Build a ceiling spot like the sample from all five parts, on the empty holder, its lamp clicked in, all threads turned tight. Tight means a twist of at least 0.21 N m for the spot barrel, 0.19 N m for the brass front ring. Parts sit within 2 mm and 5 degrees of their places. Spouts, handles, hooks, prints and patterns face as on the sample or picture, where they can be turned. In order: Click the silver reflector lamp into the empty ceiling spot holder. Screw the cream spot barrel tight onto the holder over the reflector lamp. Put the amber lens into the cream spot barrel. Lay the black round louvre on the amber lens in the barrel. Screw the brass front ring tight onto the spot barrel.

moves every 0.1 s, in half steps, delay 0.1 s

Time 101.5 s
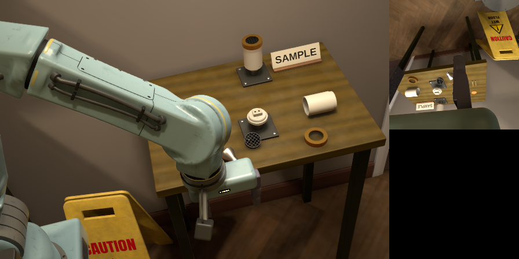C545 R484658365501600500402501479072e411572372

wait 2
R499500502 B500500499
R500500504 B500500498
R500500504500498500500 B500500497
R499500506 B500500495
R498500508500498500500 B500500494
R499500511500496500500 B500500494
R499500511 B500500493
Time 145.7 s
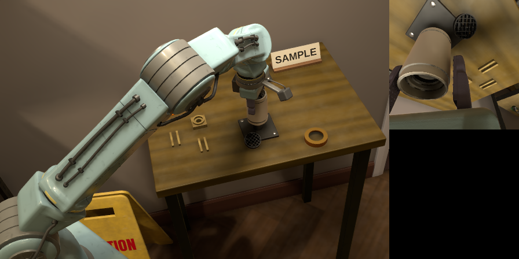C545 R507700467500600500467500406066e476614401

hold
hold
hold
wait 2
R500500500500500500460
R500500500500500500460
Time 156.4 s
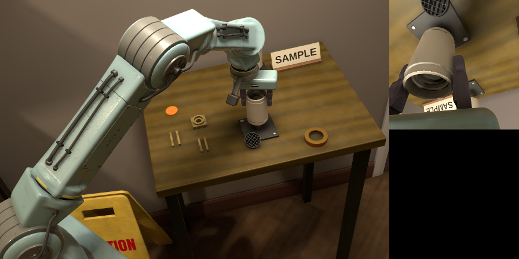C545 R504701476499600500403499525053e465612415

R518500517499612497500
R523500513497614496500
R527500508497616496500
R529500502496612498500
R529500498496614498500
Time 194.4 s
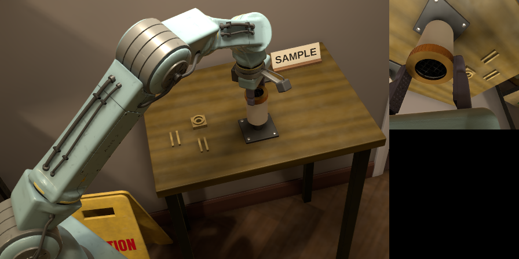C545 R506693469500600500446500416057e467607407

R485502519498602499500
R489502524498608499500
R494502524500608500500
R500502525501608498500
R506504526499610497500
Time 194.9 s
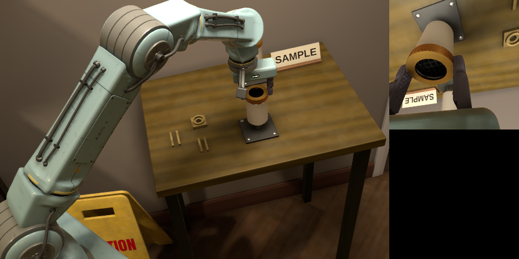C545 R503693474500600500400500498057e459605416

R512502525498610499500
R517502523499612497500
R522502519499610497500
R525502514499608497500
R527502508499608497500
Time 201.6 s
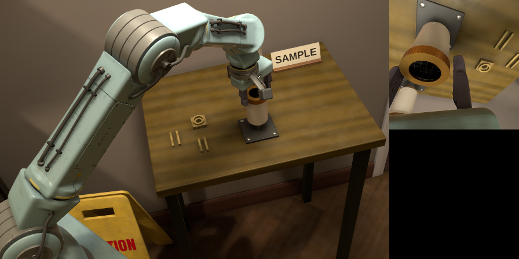C545 R504694468500600500431500428070e463605409

R528502490500402500500
R528502495502402501500
R529500502501402503500e545538472
R525500509500414500500e548544472
R519500511500432500496e533536486
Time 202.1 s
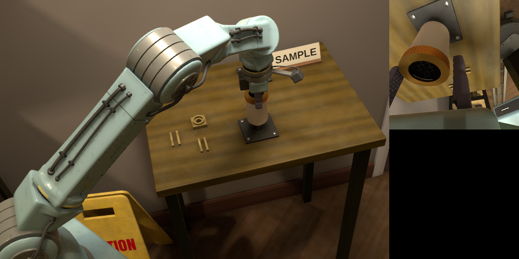C545 R511694466500600500518500402070e473611402

R508500511500460500500
R500502509500486500500
R497500505
hold
hold
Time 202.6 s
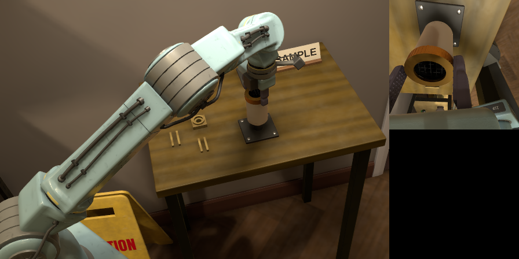C545 R514694468500600500549500413066e477616401

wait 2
R499500502500500500460
R499500502500500500460
R500500500500500500460
R500500500500500500490
R500500500500500500490
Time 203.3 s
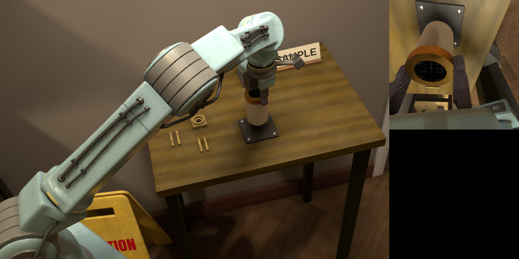C545 R514694468500600500549500413057e477616401

R500500500500500500490
R498500499500508500500
R493500496500530500500
R487500495500556500500e483480506
R480500496500580500500e459464528
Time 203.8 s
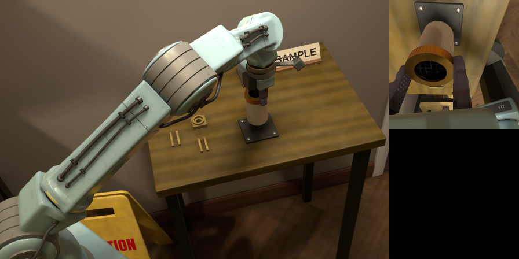C545 R513694468500600500539500408057e476615401

R476500498500598500500e445456542
R476500503500602500500e452466537
R477500508499604497500
R479500513499604497500
R481500517498606499500
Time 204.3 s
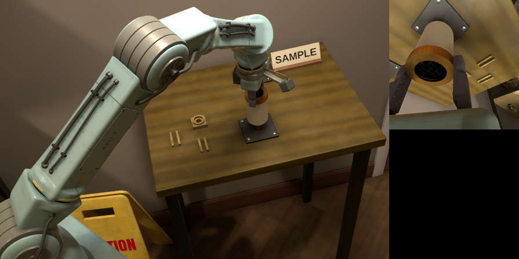C545 R507694468500600500456500410057e465606409

R487500520500604500500
R490500522499604497500
R495500525499606497500
R501500528499610497500
R507500529499612497500
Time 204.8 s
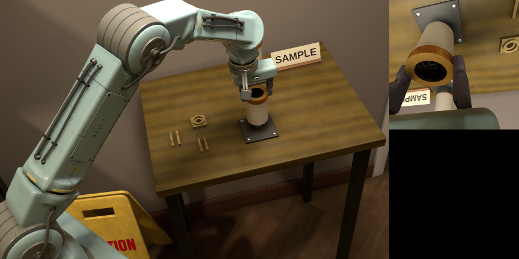C545 R503694474500600500401500489057e457605418

R513500526499612497500
R517498523499610497500
R523498520499610497500
R526498514499608497500
R529498509497612496500
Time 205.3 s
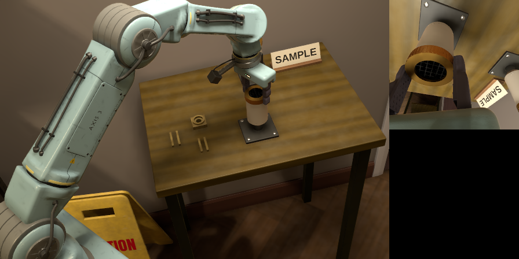C545 R505695480499600501440499580057e453610428

R532498504497612496500
R530498499497610496500
R532498492496612498500
R528498486496610498500
R526498482496608498500
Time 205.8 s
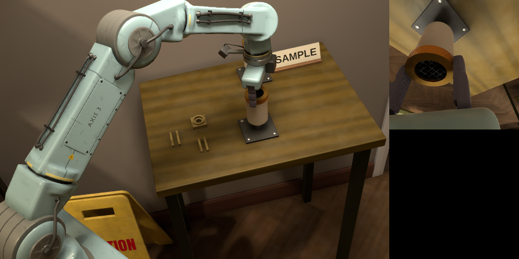C545 R513695481499600501541499591057e451617435

R522498478496608498500
R516498475498608499500
R511496472498610499500
R505496471498610499500
R500496470498612499500
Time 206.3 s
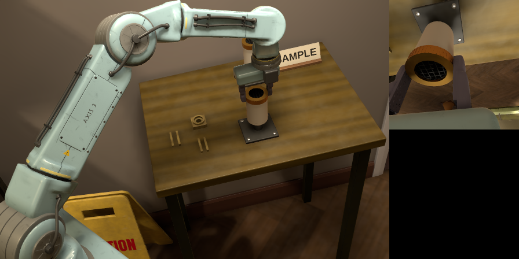C545 R517695476500600501599500512057e448620440

R496496475500602500500
R492496477500592500500
R493496484500574500500
R493496487500558500500
R496496491500544500500
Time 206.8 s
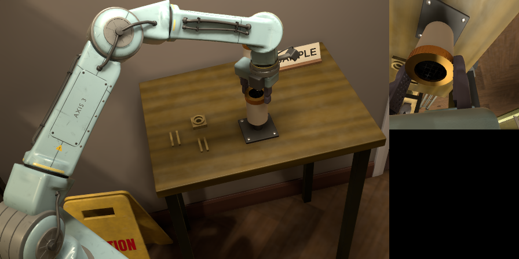C545 R515695470500600500572500431057e441621444

R497496494500532500500
R500496496500518500500
hold
hold
R500500500500500500500
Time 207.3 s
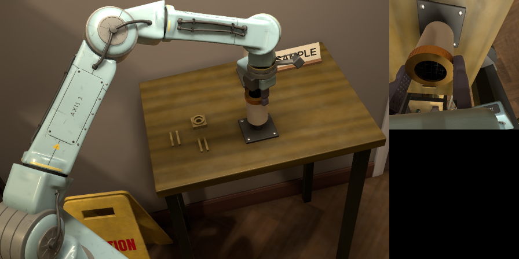C545 R514695469500600500554500416057e439621446

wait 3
R500500500500500500515
hold
R500500500
hold
R501500498
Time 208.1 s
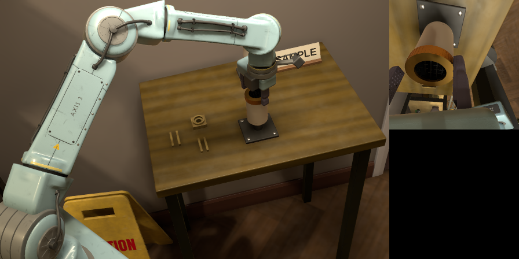C545 R514695469500600500554500416072e439621446

R504498493
R508494490500502500500
R507486492
R502474496
R500454500
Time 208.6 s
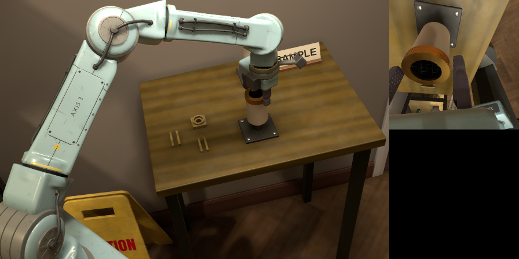C545 R515694467500600500553500415072e440621445

R499438502
R500432500
R500430500
R501448498
R500468500
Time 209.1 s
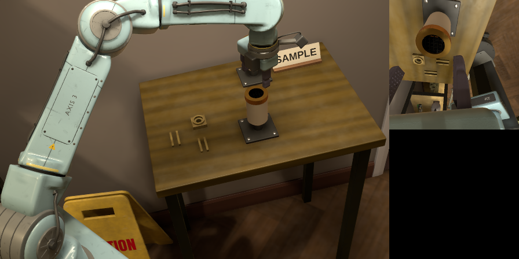C545 R515676467500600500554500416072e439613441

R500486500
hold
hold
hold
hold
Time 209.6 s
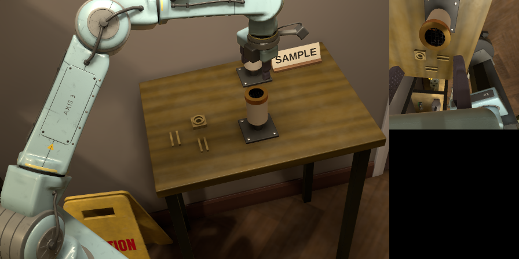C545 R515673467500600500553500415072e439612440

hold
hold
hold
hold
hold
